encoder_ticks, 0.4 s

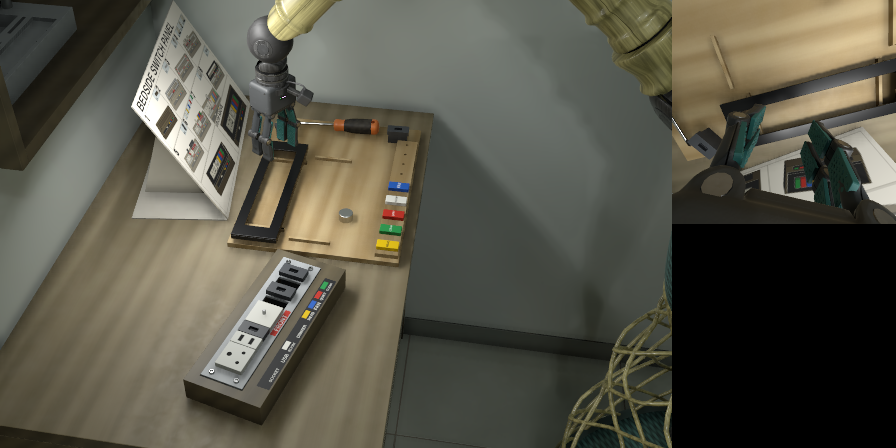R joints 140 30 -27 91 -3 -41 26, 654 -698 877, 1 1 -100, 89 46 1, 58. Torso joints 584. Base. Camera 1052 649 1868, -28 -70 -65, -93 36 0
3642,2391,1741,3084,2011,1586,2338,58,584,0,0,2048

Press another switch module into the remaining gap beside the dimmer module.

3628,2424,1649,3025,2095,1555,2473,58,584,0,0,2048
